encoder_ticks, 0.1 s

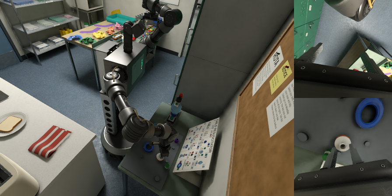R joints 95 48 -123 98 -60 -1 109, 496 -389 818, 0 0 -100, -50 86 0, 35. L joints 140 -11 16 127 82 81 -162, 75 380 1361, -6 14 -99, -99 -12 4, 110. Torso joints 729. Base. Camera 484 -893 1807, -19 69 -69, 93 35 9
3126,2594,646,3166,1365,2038,3287,35,3640,1926,2228,3488,2986,2969,208,110,729,0,0,2048

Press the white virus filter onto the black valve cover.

3102,2588,645,3149,1382,2030,3279,35,3640,1926,2228,3488,2987,2969,209,110,729,0,0,2048
